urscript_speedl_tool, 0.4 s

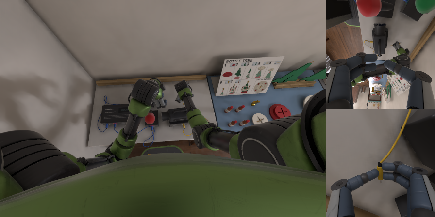R 133 946 452, -9 99 -14, -50 -16 -85, 5, tips 0 -12 127, 12 11 130, -12 10 130. L 0 620 295, 30 95 2, -6 0 100, 14, tips 0 16 130, 12 -15 131, -12 -15 131. Base. Camera 984, 0 93 37, 100 0 0

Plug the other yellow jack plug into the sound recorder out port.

speedl(in_tool([0.144, -0.024, -0.046, -0.38, -0.14, 0.52]), a=5) # right
rq_move(255) # right
set_thumb([0.000, 0.000, 0.000]) # right
set_index([0.000, 0.000, 0.000]) # right
set_middle([0.000, 0.000, 0.000]) # right
speedl(in_tool([0.000, 0.000, 0.000, 0.00, 0.00, 0.00]), a=5) # left
rq_move(227) # left
set_thumb([0.000, 0.000, 0.000]) # left
set_index([0.000, 0.000, 0.000]) # left
set_middle([0.000, 0.000, 0.000]) # left
set_base([0.000, 0.000, 0.000])
